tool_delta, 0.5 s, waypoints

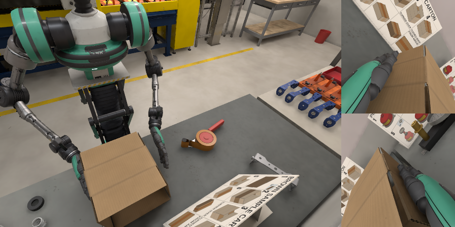R -223 688 342, 99 13 3, -1 32 -95, 29, tips 56 104 74, 27 143 97, 4 153 102, -18 144 98, -41 123 85. L -60 688 434, -57 12 -81, -79 -33 51, 29, tips 56 -104 74, 27 -144 97, 4 -153 101, -18 -145 97, -40 -123 85. Base. Camera 796, 5 70 71, 100 -7 0

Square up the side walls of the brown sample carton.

R503486522500499500499t500500499i499500500m500500500r500500500 L502522532500500500499t500500500i500501501r500500500l499500500 B500500500
